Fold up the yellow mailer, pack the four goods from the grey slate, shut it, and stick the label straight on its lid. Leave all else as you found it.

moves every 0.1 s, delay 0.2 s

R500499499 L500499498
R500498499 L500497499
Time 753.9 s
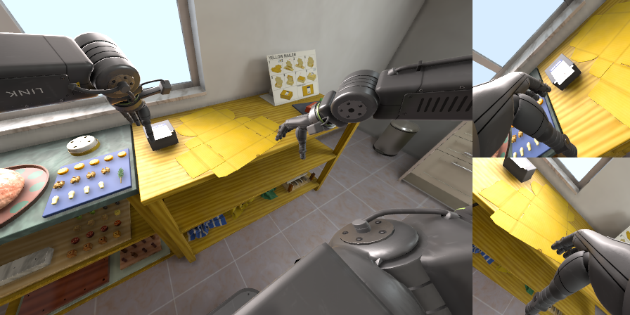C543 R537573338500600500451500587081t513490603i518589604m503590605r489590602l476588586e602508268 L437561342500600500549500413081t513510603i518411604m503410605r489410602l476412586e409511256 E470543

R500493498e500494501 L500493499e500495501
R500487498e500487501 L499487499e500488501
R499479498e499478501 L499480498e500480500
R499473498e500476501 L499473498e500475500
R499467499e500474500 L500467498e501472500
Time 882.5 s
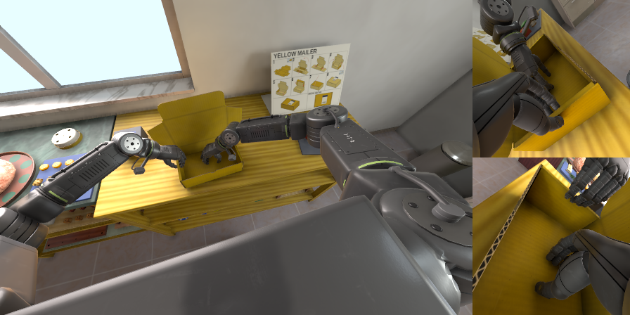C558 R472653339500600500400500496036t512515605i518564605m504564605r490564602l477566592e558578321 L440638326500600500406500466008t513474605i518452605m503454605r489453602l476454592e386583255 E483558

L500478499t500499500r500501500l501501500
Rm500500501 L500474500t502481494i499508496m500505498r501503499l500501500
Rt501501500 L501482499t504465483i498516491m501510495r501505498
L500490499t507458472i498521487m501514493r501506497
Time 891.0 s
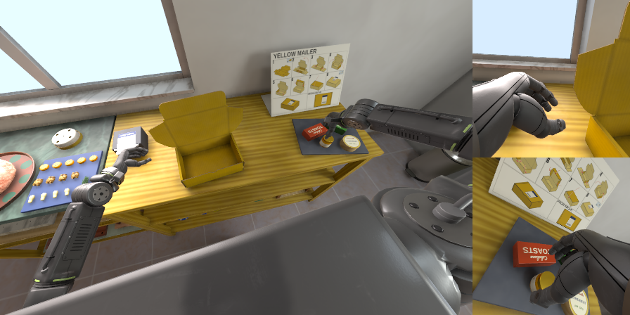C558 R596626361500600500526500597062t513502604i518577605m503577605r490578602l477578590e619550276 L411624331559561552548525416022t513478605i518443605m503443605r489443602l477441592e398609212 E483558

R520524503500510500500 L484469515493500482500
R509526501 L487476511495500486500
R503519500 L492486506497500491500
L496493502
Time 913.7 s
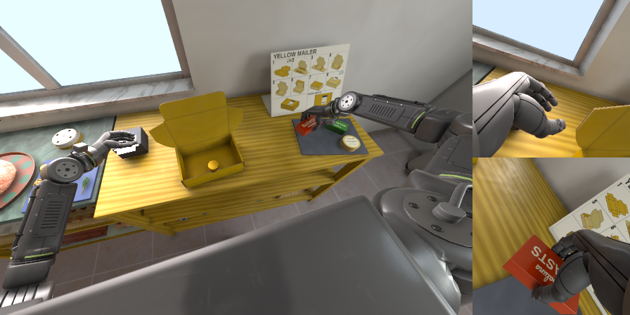C558 R575632373501600501435500576049t513507605i518569605m503569605r490568602l477567591e611557291 L405611338575547546552500414022t513478605i518443605m503443605r489443602l477441592e391603224 E483558

R429497476499474501500
R430497476499474501500
R430497476499475501500
R430497476500475500500
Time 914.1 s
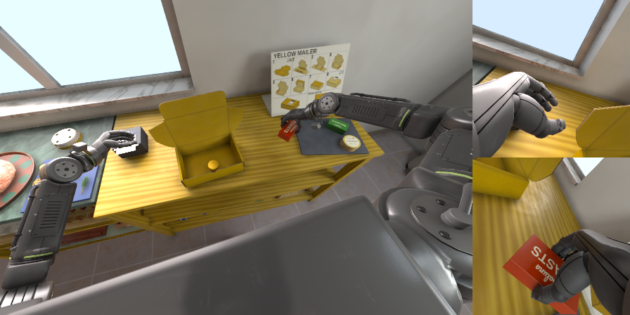C558 R552631366501600500416500554049t513507605i518569605m503569605r490568602l477567591e607557296 L405610338575547546552500414022t513478605i518443605m503443605r489443602l477441592e391603224 E483558

R430497476500475500500e474505527
R430498476500475500500e470505529
R431498476500475500500e466506530
R431498476500475500500e462508530
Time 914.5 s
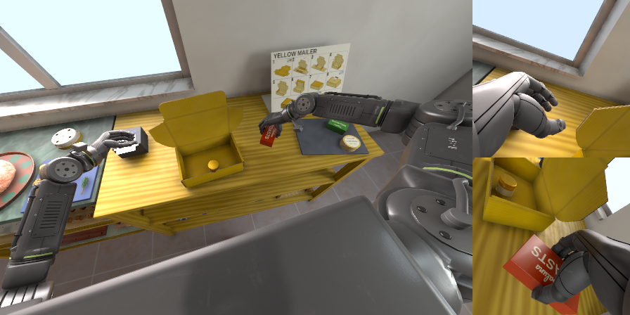C558 R528630358501600500404501527049t513507605i518569605m503569605r490568602l477567591e600560305 L405610337575547546552500414022t513478605i518443605m503443605r489443602l477441592e391603223 E483558

R431498476500475501500e458509529
R431498476500475501500e454509528
R432499476500476501500e449510527
R438499478500478500500
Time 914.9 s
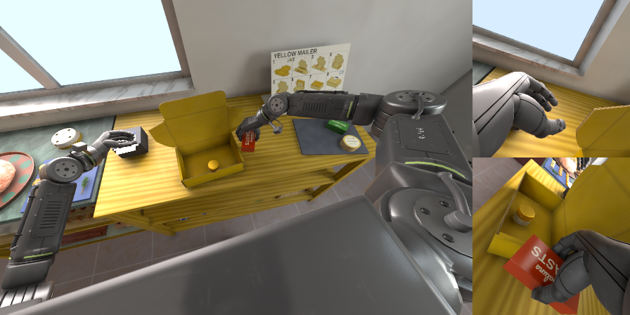C558 R508630351501600501400501502049t513507605i518569605m503569605r490568602l477567591e591561312 L405610337575547546552500415022t513478605i518443605m503443605r489443602l477441592e392603223 E483558

R449499482500482500500
R465499487500487500500
hold
R494499496
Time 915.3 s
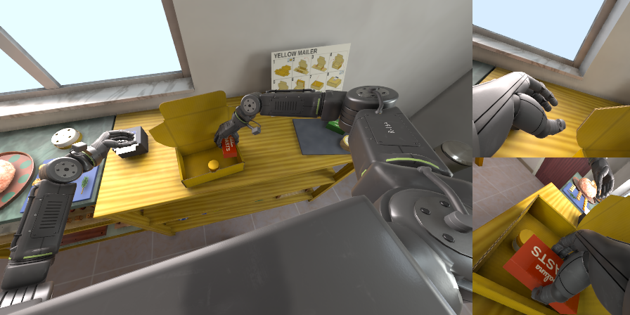C558 R488630345501600500403501478049t513507605i518569605m503569605r490568602l477567591e575564320 L405610337575547546552500415022t513478605i518443605m503443605r489443602l477441592e392603223 E483558

hold
R501499499500500501500
hold
hold
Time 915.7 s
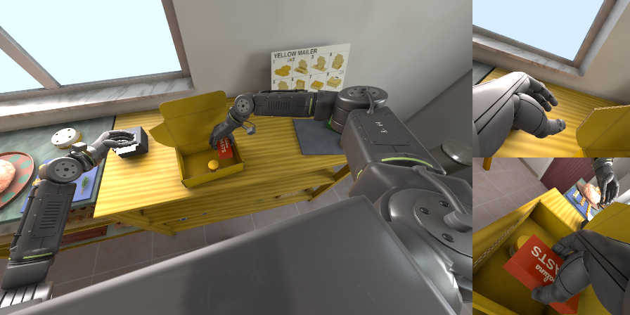C558 R485630344501600500404501474049t513507605i518569605m503569605r490568602l477567591e571565321 L405610337575547546552500414022t513478605i518443605m503443605r489443602l477441592e392603223 E483558

R500507499500499500500
R500517499500497500500
R500529499
R500538500500497500500
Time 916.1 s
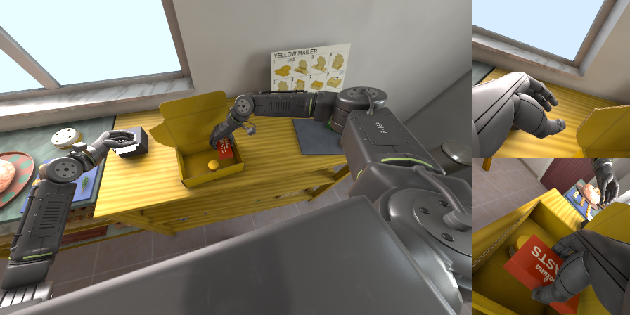C558 R485632344500600500404500473049t513507605i518569605m503569605r490568602l477567591e570566321 L405610337575547546552500414022t513478605i518443605m503443605r489443602l477441592e392603223 E483558

R501541500e487521497
R501541499e486520497
R501533499
R501525498501500500500
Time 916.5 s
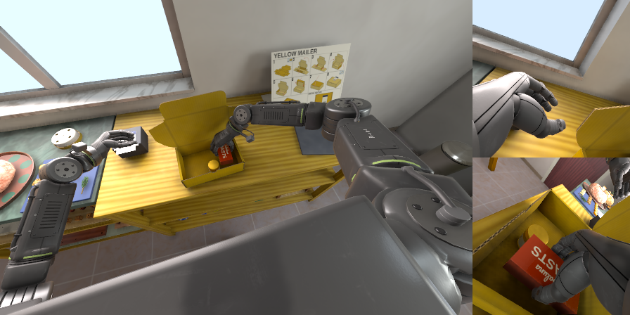C558 R485643344500600500405500470049t513507605i518569605m503569605r490568602l477567591e567572320 L405610337575547546552500414022t513478605i518443605m503443605r489443602l477441592e392603223 E483558

R501513499
Rt497513499m501498500r499498500l502499500
hold
hold
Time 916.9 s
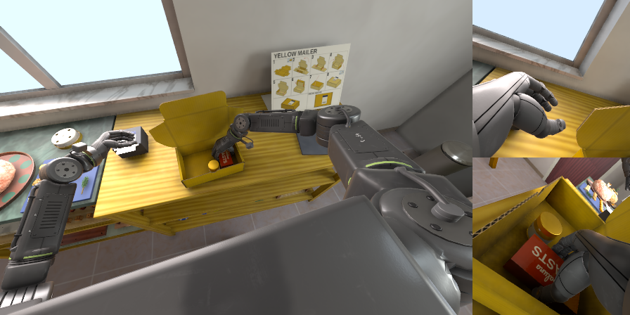C558 R485651344500600500405500470049t513507605i518569605m503569605r490568602l477567591e564577320 L405610337575547546552500414022t513478605i518443605m503443605r489443602l477441592e392603223 E483558

hold
Rt499507500i500497500m500499500r500499500l500499500
Rt501500500i500500501m499500500r501500500l499500500
Rt500499500i500501500m500501500r500501500l500501500
Rt500499500i500502500m500502500r500502500l501502500
Rt499498500i500502499m500503500r500503500l501502500
Rt499498500i500503500m500503500r500503500l501503500
Rt499495500i500506500m500506500r500508500l500509499
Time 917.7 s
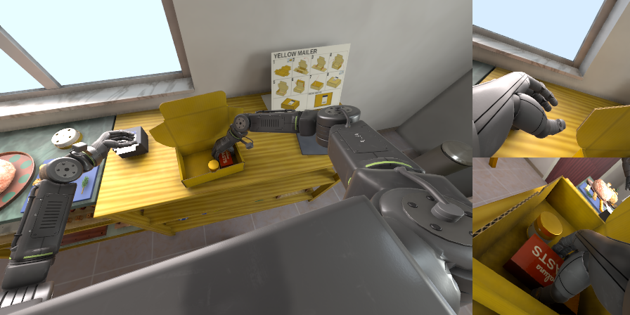C558 R485651344500600500405500470053t513505604i518571606m503570605r489569602l478568591e564577320 L405610337575547546552500414022t513478605i518443605m503443605r489443602l477441592e392603223 E483558

Rt500497500l499509499
Rm500504500
hold
hold
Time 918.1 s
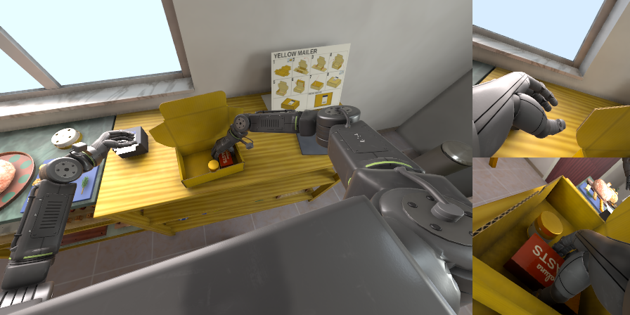C558 R485652344500600500405500470062t512501605i518576606m503576605r489576602l478577591e564577319 L405610337575547546552500414022t513478605i518443605m503443605r489443602l477441592e392603223 E483558

hold
R501494499
R501485499
R501472499
R501459499
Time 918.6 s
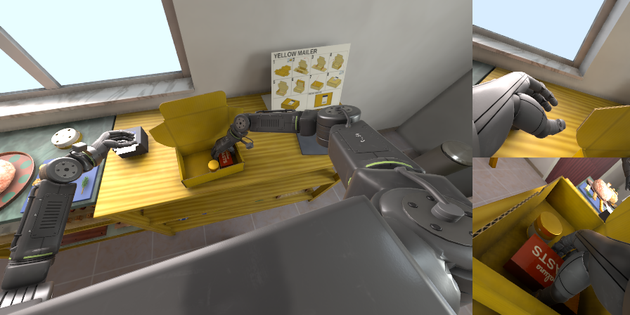C558 R485651344500600500405500470064t513501604i518577606m503577605r489578602l477579590e565577319 L405610337575547546552500414022t513478605i518443605m503443605r489443602l477441592e392603223 E483558

R501455499
R501459499e507478505
R502471499
R501484500
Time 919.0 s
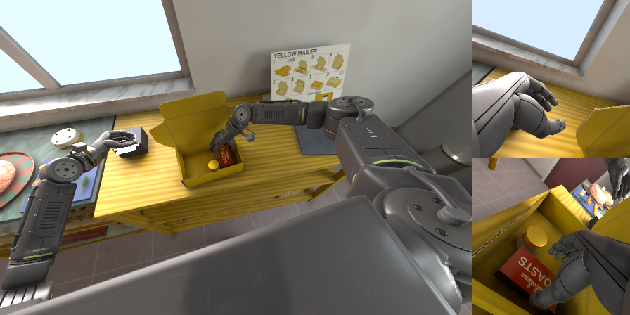C558 R485637344500600501405500470064t513501604i518577606m503577605r489578602l477579590e569569321 L405610337575547546552500414022t513478605i518443605m503443605r489443602l477441592e392603223 E483558

hold
hold
hold
hold
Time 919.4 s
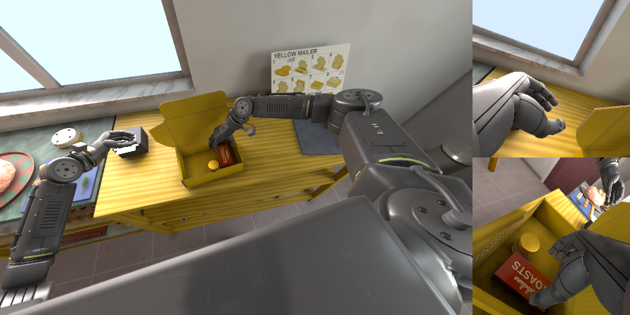C558 R485633344500600501405500470064t513501604i518577606m503577605r489578602l477579590e569567321 L405610337575547546552500414022t513478605i518443605m503443605r489443602l477441592e392603223 E483558

hold
R502500498
hold
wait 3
R509498502500504501500t500497500i500504500m500504500r500504500l500503499
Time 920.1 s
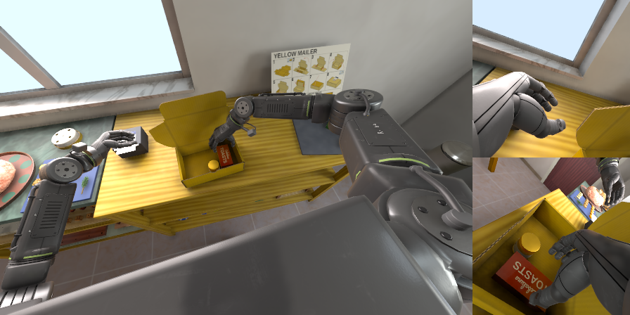C558 R485633344500600500405500470064t513501604i518577606m503577605r489578602l477579590e570567321 L405610337575547546552500414022t513478605i518443605m503443605r489443602l477441592e392603223 E483558

R518497504500508503500
R530496508500514505500t500497500
R539495511500518506500
R545494513500521507500
R547494514500522508500e543494477
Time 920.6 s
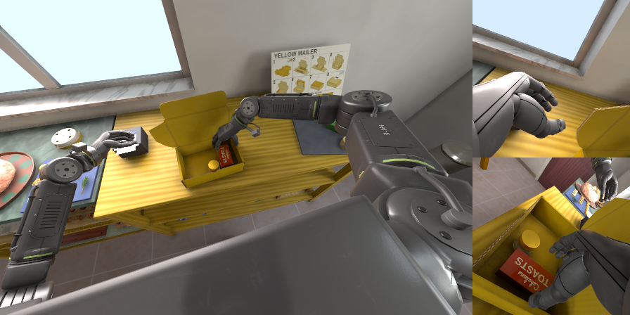C558 R490632345498600500403498477070t513498604i518581606m503581605r489581602l477581589e575567319 L405610337575547546552500414022t513478605i518443605m503443605r489443602l477441592e392603223 E483558

R547495513500523508500
R547495513499523507500
R547496514500524506500
R547496514500524504500
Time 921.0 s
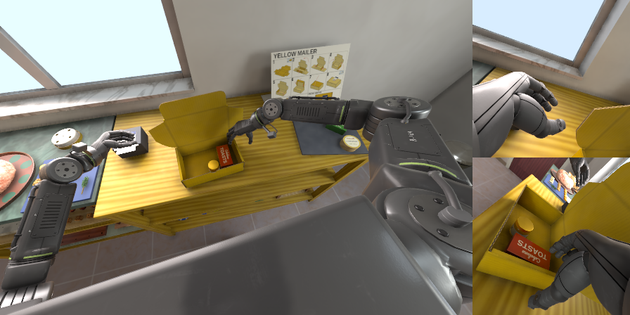C558 R504631350489599502401489502071t513497604i518581606m503581605r489582602l477582589e590565312 L405610337575547546552500414022t513478605i518443605m503443605r489443602l477441592e392603223 E483558

R547497514500524503500
R548498514500523502500
R548499513500523501500
R548499514500524500500
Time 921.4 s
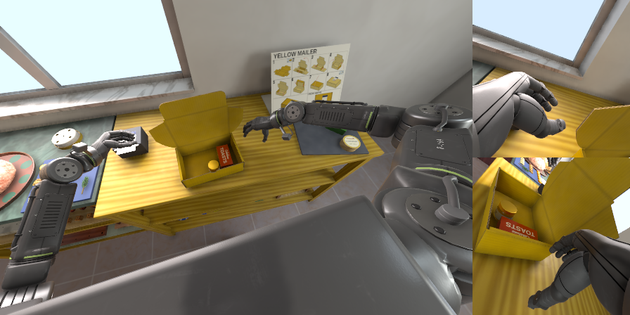C558 R522629356484599506407483533071t513497604i518581606m503581605r489582602l477582589e603562301 L405610337575547546552500414022t513478605i518443605m503443605r489443602l477441592e392603223 E483558

R547499514500524500500
R547499514500524500500
R547499514501524500500
R547499514501524500500
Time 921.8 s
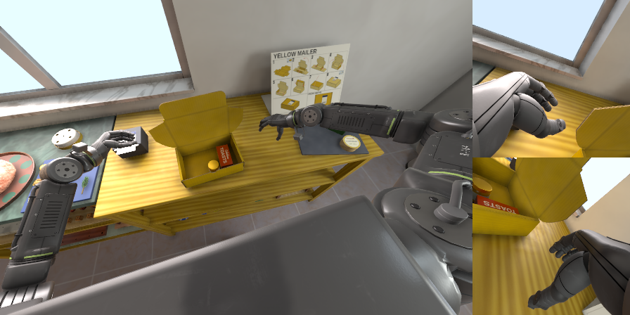C558 R536629360486599509418483554071t513497604i518581606m503581605r489582602l477582589e608559295 L405610337575547546552500414022t513478605i518443605m503443605r489443602l477441592e392603223 E483558

R547499514501524500500
R547499514500524500500
R547499514500524500500
R547499515500524500500
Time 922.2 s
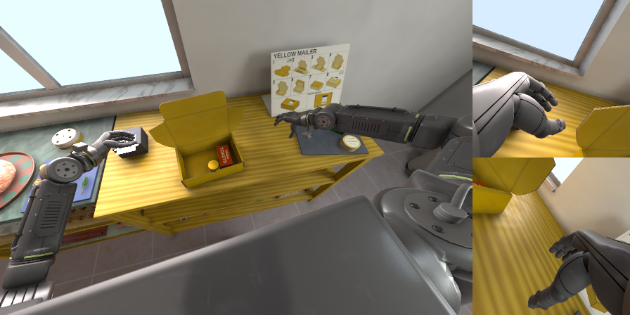C558 R552629365488598514436482574071t513497604i518581606m503581605r489582602l477582589e612557289 L405610338575547546552500414022t513478605i518443605m503443605r489443602l477441592e391603224 E483558

R547499515500524499500
R547499515500524499500
R547499514500525500500
R547498514501525500500
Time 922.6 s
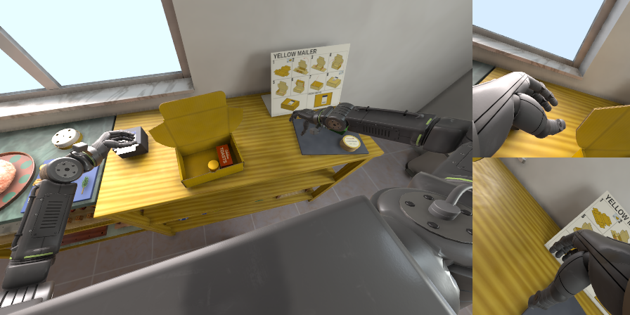C558 R568629370492598516458482589071t513497604i518581606m503581605r489582602l477582589e614556285 L405610338575547546552500414022t513478605i518443605m503443605r489443602l477441592e391603224 E483558

R547499514501525500500
R546499514501524500500
R546499515500524500500
R546499515500524499500
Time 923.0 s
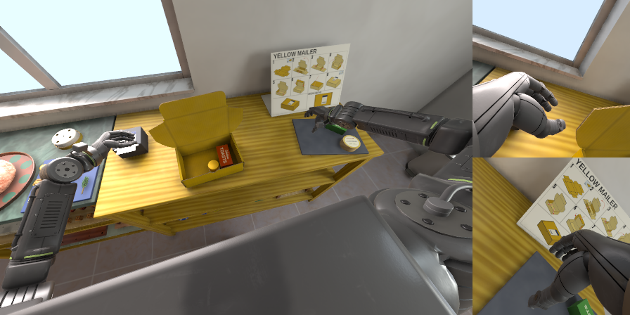C558 R584629375497598517485482597071t513497604i518581606m503581605r489582602l477582589e615556284 L405610338575547546552500414022t513478605i518443605m503443605r489443602l477441592e391603224 E483558

R546498515500524499500e496501508
R547499514500524499500
R547498515501524500500
R547499514500524500500
